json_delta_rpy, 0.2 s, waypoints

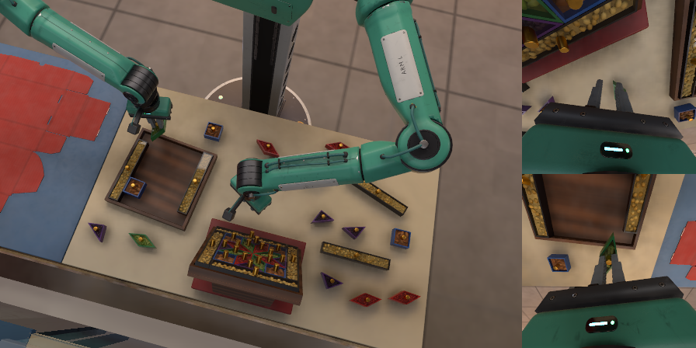R 411 -171 107, 0 0 -100, 29 -96 -1, 11. L 530 169 88, 1 1 -100, -44 -90 -1, 24. Base. Camera 806 247 1139, -33 -7 -94, -35 93 5

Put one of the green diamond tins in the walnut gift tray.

{"right": {"position": {"x": 13.0, "y": 6.2, "z": 0.1}, "rotation": {"roll": 0.0, "pitch": 0.1, "yaw": 3.9}, "grip": 0.00}, "left": {"position": {"x": 0.5, "y": 53.2, "z": -0.4}, "rotation": {"roll": 0.1, "pitch": 0.1, "yaw": 0.3}}}
